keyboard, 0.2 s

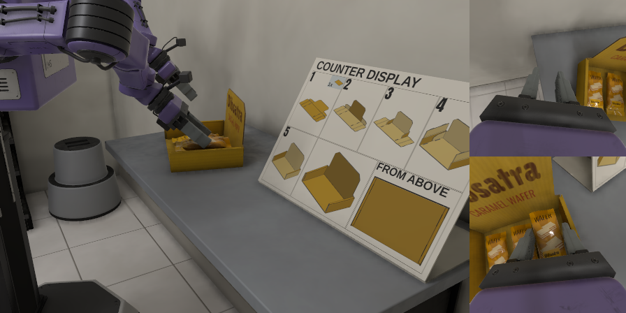R -75 320 982, 73 68 5, 6 0 -100, 55. L -136 277 1283, 65 75 13, 19 0 -98, 34. Base. Camera 386, 0 35 94, 100 0 0

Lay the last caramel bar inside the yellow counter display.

R> d1 f18 x6
